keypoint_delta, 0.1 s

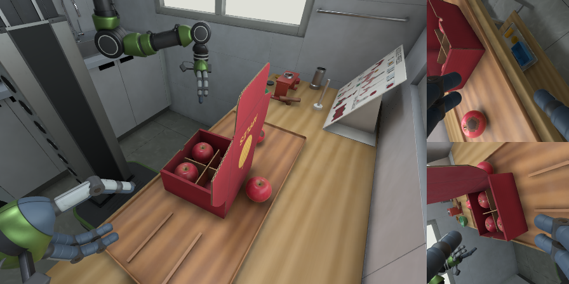R -159 308 167, 59 58 55, -43 81 -40, 79, tips 0 -49 146, 12 47 147, -12 47 146. L -44 404 719, 4 69 -72, -13 72 68, 78, tips 0 48 145, 12 -47 147, -12 -47 146. Base. Camera 528, 1 67 74, 100 -1 0

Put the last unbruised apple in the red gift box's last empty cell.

R502499502498505499501497502t500500500i500501500m500500500 L502501502500497496499503503t500500500i500500500m500500500 B501526473
